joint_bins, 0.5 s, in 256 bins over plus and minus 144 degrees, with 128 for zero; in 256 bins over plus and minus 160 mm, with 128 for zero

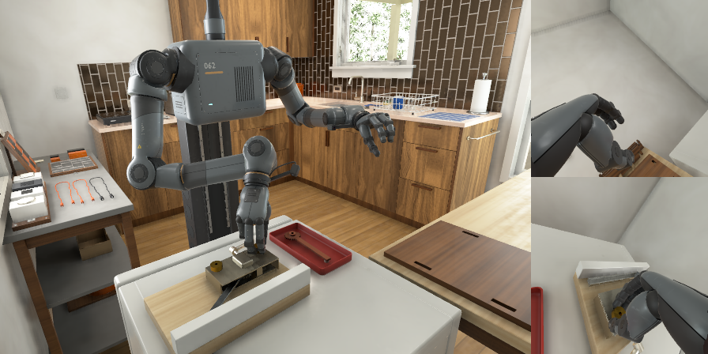R joints 8 18 -42 108 -19 -102 91, 488 -150 80, 2 2 -100, 64 -77 0, 18, tips 17 29 123, 25 62 125, 6 66 125, -13 42 59. L joints -26 42 -3 135 37 -12 0, 509 250 254, 70 -30 -65, -60 26 -76, 48, tips 17 -15 124, 26 -79 125, 6 -79 125, -13 -40 66. Torso joints 782. Camera 1047 -506 482, -78 53 -33, 57 82 -4

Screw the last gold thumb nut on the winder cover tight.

128 127 128 127 127 127 129 4 128 131 127 128 127 128 128 129 128 128 128 127 128 128 128 128 128 128 128 127 128 128 128 128 128 128 128 128 128 128 128 128 128
